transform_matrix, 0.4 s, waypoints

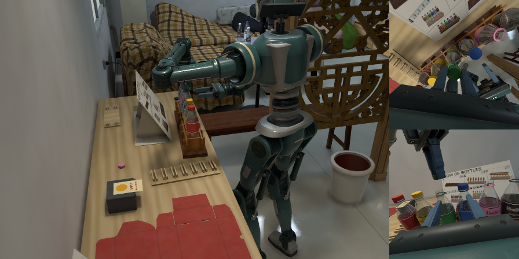R 374 188 224, 43 90 0, 90 -43 3, 56. L 375 269 286, -1 0 -100, 21 -98 0, 30. Base. Camera -1039 1226 971, 72 -51 -48, -59 -80 -4
right matrix: -0.023 0.900 0.435 0.374 0.010 -0.434 0.901 0.188 1.000 0.025 0.001 0.224; gripper: 0.056
left matrix: 0.978 0.207 -0.008 0.375 0.207 -0.978 -0.004 0.269 -0.009 0.002 -1.000 0.286; gripper: 0.030
base: 0.000 0.000 0.000

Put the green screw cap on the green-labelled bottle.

right matrix: -0.003 0.875 0.483 0.348 -0.001 -0.483 0.875 0.223 1.000 0.002 0.002 0.205
left gripper: 0.001
